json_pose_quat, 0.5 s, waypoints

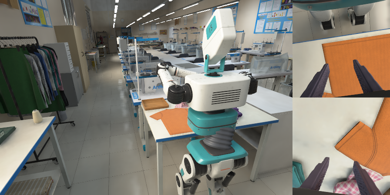R 564 -192 71, 45 0 -89, 0 100 0, 62. L 270 -46 172, 6 1 -100, 0 100 1, 62. Base. Camera -764 561 743, 91 -16 -37, -20 -98 -5
{"right": {"position": [0.564, -0.192, 0.071], "rotation": [0.233, 0.001, 0.972, 0.001], "gripper": 0.062}, "left": {"position": [0.270, -0.046, 0.172], "rotation": [0.031, 0.002, 1.000, 0.003], "gripper": 0.062}, "base": [0.000, 0.000, 0.000]}

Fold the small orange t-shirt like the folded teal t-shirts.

{"right": {"position": [0.568, -0.195, 0.058], "rotation": [0.225, 0.002, 0.974, 0.002], "gripper": 0.038}, "left": {"position": [0.255, -0.096, 0.076], "rotation": [0.002, 0.006, 1.000, 0.001], "gripper": 0.038}}
